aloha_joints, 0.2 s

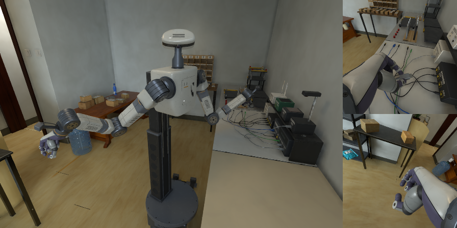R joints -44 15 103 109 8 -106 87, -190 -692 242, 4 -33 -94, -99 -13 0, 11, tips 17 28 106, 17 66 108, 7 43 74, -10 40 66, -21 39 59. L joints 15 11 40 109 -44 -93 95, 375 648 202, 40 47 -79, 76 -65 0, 3, tips 16 -35 124, 17 -60 125, 7 -45 63, -10 -43 56, -22 -42 51. Torso joints 786. Base. Camera 637 -883 719, -54 75 -39, 81 58 -1
[0.266, 0.183, 0.700, 1.897, -0.762, -1.619, 1.655, 0.03, 0.016, -0.035, 0.124, 0.017, -0.060, 0.125, 0.007, -0.045, 0.063, -0.010, -0.043, 0.056, -0.022, -0.042, 0.051, -0.766, 0.263, 1.803, 1.903, 0.142, -1.842, 1.518, 0.12, 0.017, 0.028, 0.106, 0.017, 0.066, 0.108, 0.007, 0.043, 0.074, -0.010, 0.040, 0.066, -0.021, 0.039, 0.059, 0.786, 0.000, 0.000, 0.000]

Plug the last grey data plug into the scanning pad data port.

[0.235, 0.210, 0.635, 1.942, -0.644, -1.620, 1.594, 0.00, 0.020, -0.063, 0.112, 0.021, -0.034, 0.113, 0.007, -0.045, 0.063, -0.010, -0.043, 0.055, -0.022, -0.042, 0.051, -0.766, 0.264, 1.801, 1.901, 0.140, -1.841, 1.519, 0.12, 0.017, 0.028, 0.106, 0.018, 0.066, 0.108, 0.007, 0.043, 0.074, -0.010, 0.041, 0.066, -0.021, 0.039, 0.059, 0.786, 0.000, 0.000, 0.000]
